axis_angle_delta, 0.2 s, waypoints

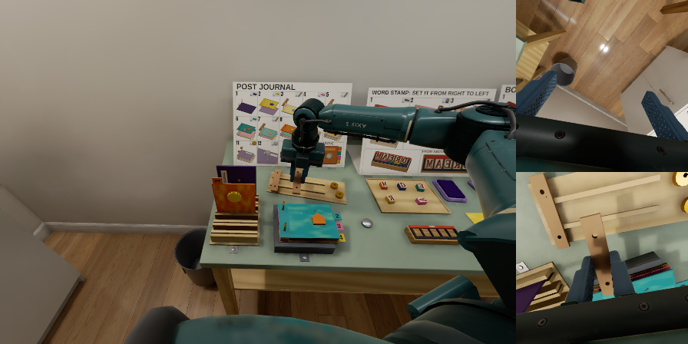R 501 -319 93, 2 0 -100, -54 -84 -1, 21. L 321 329 415, 0 0 -100, 0 100 0, 110. Base. Head -22 42. Camera 107 -31 542, 69 -28 -67, -37 -93 0

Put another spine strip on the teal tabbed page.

right position: -5.3 1.4 1.6; rotation: -0.08 0.18 0.98 3.6; gripper: 0.0
left position: 0.0 0.0 0.0
base: 0.0 0.0 0.0
